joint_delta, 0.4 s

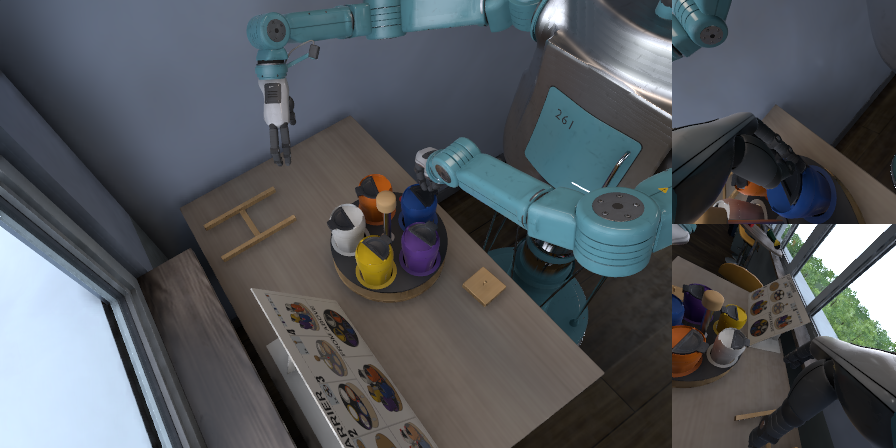R joints 68 52 -40 66 90 -84 -46, 550 -392 292, 0 0 -100, 61 79 0, 96, tips 16 -12 123, 22 105 125, 4 106 125. L joints 94 -4 -108 88 -79 36 164, 328 -171 180, 0 0 -100, 18 98 0, 0, tips 14 -42 121, 24 -50 126, 3 -51 126. Torso joints 419. Base. Camera 768 298 1015, -21 -51 -83, -83 54 -12

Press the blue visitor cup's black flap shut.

R502500500500500499501500t500500501i500502499m500500500 L539610566622491564528588t500555501i502446499m500448501 B500500500
